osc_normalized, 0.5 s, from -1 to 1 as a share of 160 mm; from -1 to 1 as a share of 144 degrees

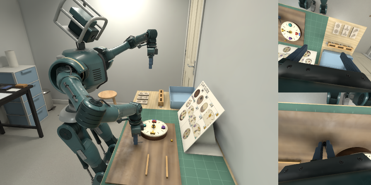R 367 -197 823, 0 0 -100, -27 96 0, 13. L 419 225 1158, 0 0 -100, 0 100 0, 110. Base. Camera 490 -903 1420, -13 91 -39, 99 14 -1

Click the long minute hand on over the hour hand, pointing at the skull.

[0.035, 0.039, 0.226, 0.000, 0.000, -0.121, 1.00, 0.000, 0.000, 0.000, 0.000, 0.000, 0.000, -1.00, 0.000, 0.000, 0.000]
